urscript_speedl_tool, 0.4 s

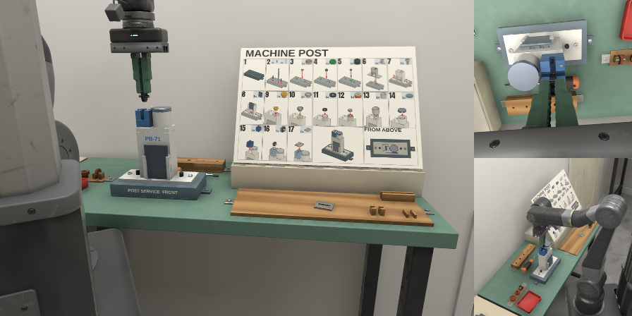R -205 63 760, 0 100 0, -99 0 13, 5. Camera 303, 0 28 96, 100 1 0

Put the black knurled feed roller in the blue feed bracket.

speedl(in_tool([0.000, 0.001, 0.015, 0.00, 0.00, 0.01]), a=5)
rq_move(254)
